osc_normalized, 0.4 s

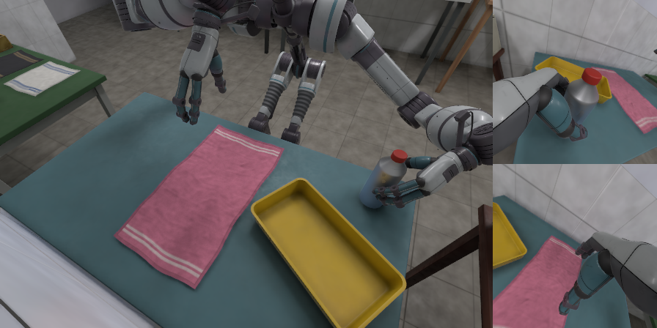R 758 59 292, 0 0 -100, 100 0 0, 119, tips 21 -14 152, 30 130 154, 6 130 155. L 629 542 104, 0 -76 -65, -100 0 -1, 81, tips 22 -6 154, 30 -107 155, 6 -108 154. Base. Camera 1173 422 676, -55 -34 -76, -49 87 -3

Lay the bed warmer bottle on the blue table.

[0.000, 0.000, 0.000, 0.000, 0.000, 0.000, -1.00, 0.000, 0.000, 0.000, 0.000, 0.000, 0.000, 0.000, 0.000, 0.000, 0.002, -0.009, -0.008, 0.000, 0.000, 0.000, -0.17, 0.001, -0.028, 0.000, 0.000, 0.039, 0.000, 0.000, 0.038, 0.000, 0.000, 0.000, 0.000]
